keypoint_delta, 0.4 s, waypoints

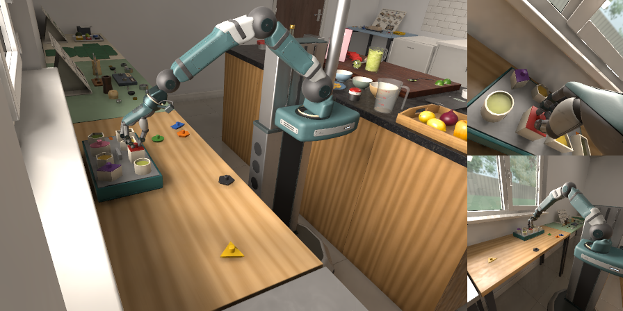R -301 530 1014, -2 100 -4, -96 -3 -29, 8, tips 15 35 124, 24 57 125, 6 59 125. Base. Camera 643, 3 48 88, 100 -5 0

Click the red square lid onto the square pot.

R500504499491500499506501503t501508498i499496499m500497499 B500500500
